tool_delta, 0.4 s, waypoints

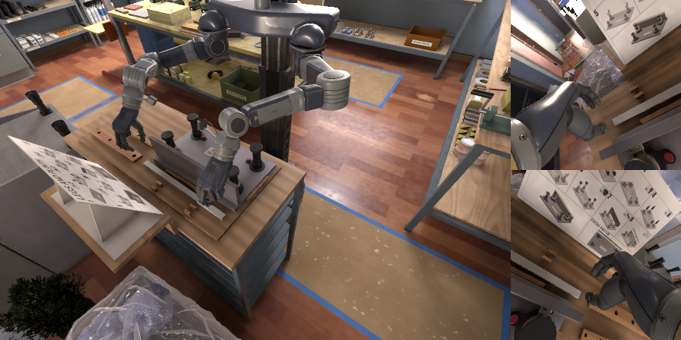R -471 604 689, 1 100 2, -59 3 -80, 38, tips 15 20 125, 24 73 125, 7 73 126, -10 40 66, -21 40 59. L -148 604 444, 2 100 3, 59 -3 81, 38, tips 15 -20 124, 24 -73 125, 7 -73 125, -10 -40 66, -21 -39 60. Base. Camera 1605, -3 75 67, 100 4 0

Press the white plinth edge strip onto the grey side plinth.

R496513568501500500501t500500500i500500500m500500500r500500500l500500500 L504485568500500500501t500500500i500500500m500500500r500500500l500500500
